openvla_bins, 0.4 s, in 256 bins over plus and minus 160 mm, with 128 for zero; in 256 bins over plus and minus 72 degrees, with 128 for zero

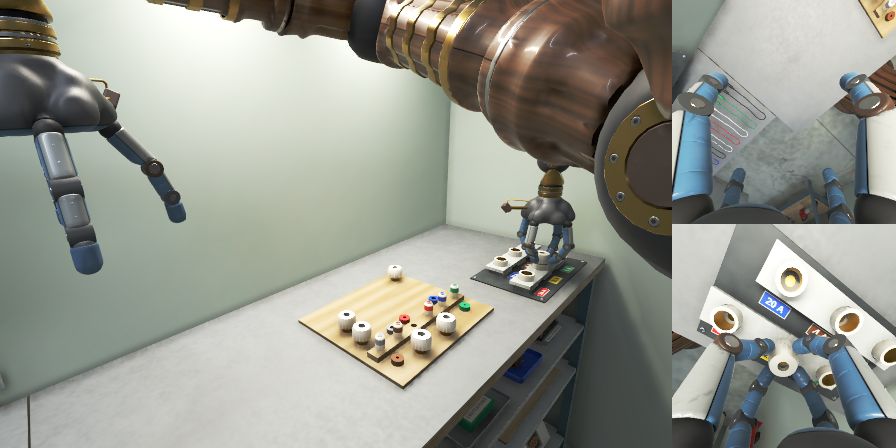R 611 92 1040, 6 95 30, 87 -19 45, 44, tips 0 -32 179, 31 -1 179, 0 32 179, -32 -1 179. L -296 8 397, 5 95 29, 76 -23 61, 195, tips 0 110 179, 110 0 179, 0 -110 179, -110 0 179. Base. Camera 501, -5 -95 -30

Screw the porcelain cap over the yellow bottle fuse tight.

128 128 128 124 58 106 70 128 126 128 130 128 128 128 129 128 127 129 128 128 128 128 128 128 128 255 128 128 128 128 128 128 128 128 128 128 128 128 128 128 128
